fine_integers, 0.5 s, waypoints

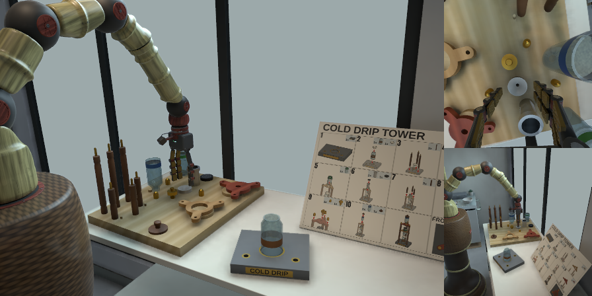R 668 175 883, 1 0 -100, 0 100 0, 75. Base. Camera -122 -916 1403, 64 71 -29, 73 -68 -4
66759,17471,88290,64,31360,37,7502,0,0,0

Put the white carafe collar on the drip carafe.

66737,17240,85072,61,31460,77,4503,21,-3,0
